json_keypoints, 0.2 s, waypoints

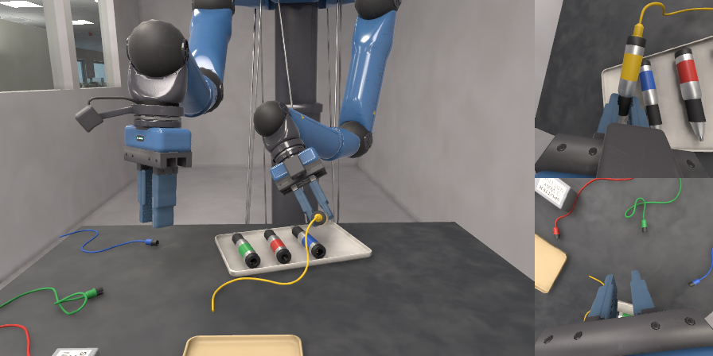R 704 -167 976, 10 -5 -99, -62 -79 -2, 24. L 506 67 912, 48 45 -75, 7 -88 -47, 19. Camera 1214 42 1158, -97 -10 -24, -10 99 -1
{"right": {"points": [692.2, -160.5, 1095.4, 717.3, -149.7, 976.5, 690.0, -184.4, 975.8]}, "left": {"points": [448.3, 13.8, 1002.7, 507.8, 50.2, 903.1, 504.9, 84.4, 921.5]}}

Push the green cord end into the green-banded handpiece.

{"right": {"points": [707.5, -207.9, 1094.3, 732.3, -191.5, 975.9, 704.1, -225.4, 973.6]}, "left": {"points": [448.7, 31.7, 1014.0, 497.3, 57.4, 906.9, 494.4, 76.5, 912.0]}}
